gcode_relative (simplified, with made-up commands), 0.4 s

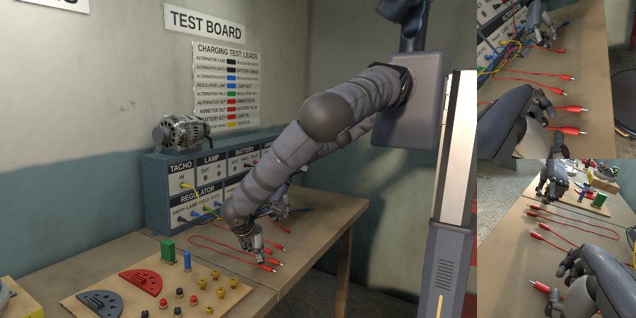R 381 170 36, -32 7 -94, 20 98 0, 8, tips 17 30 106, 18 64 107, 7 43 74, -10 40 66, -21 39 59. L 302 430 35, -22 -15 -96, -54 84 -1, 13, tips 17 -27 106, 17 -67 108, 7 -43 74, -10 -40 66, -22 -39 60. Base. Camera -129 1115 496, 59 -78 -21, -80 -60 0

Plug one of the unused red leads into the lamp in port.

T1 G91 G1 X-5.0 Y0.7 Z-25.6 A0.0 B-0.4 C-0.5 S8.4
T2 G91 G1 X-6.5 Y-2.6 Z-24.2 A0.2 B0.3 C-0.3 S13.1
